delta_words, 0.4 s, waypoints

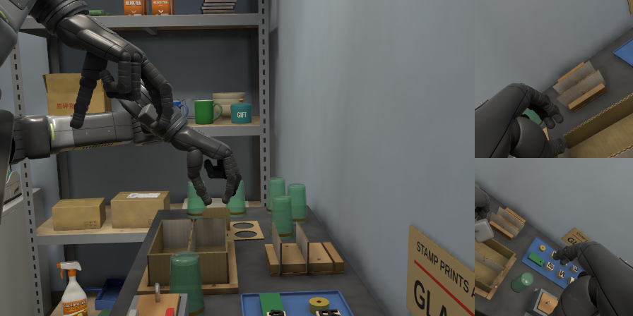R -158 50 648, 0 100 0, 100 0 2, 96, tips 15 -12 123, 23 106 124, 6 106 125, -10 40 66, -21 39 60. L -43 213 860, 12 99 -2, -99 12 -4, 17, tips 15 -30 124, 24 -63 126, 7 -63 125, -10 -39 64, -21 -39 59. Base. Camera 328, 0 16 99, 100 2 0

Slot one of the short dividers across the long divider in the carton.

R right 0 tipaway 0t500500500i499500500m499500500r500500500l500500500 L right 134 down 11 near 21 tipaway 1 cw 1 tipleft 1 open 1t500500500i500500500m500500500r500499502l500500501 B500500500
